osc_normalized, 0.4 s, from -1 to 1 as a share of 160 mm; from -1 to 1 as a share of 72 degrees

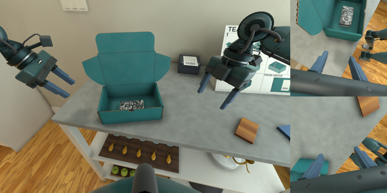R 424 -224 124, -9 17 -98, -86 -50 0, 80. L 461 269 136, 14 -48 -86, -99 -10 -10, 56. Base. Head 0 42. Camera 113 0 407, 74 0 -67, 0 -100 0

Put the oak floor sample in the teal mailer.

[-0.135, -0.597, -0.122, 0.000, 0.000, 0.129, -0.46, 0.000, 0.000, 0.000, 0.000, 0.000, 0.000, -0.01, 0.000, 0.000, 0.000, 0.000, 0.000]
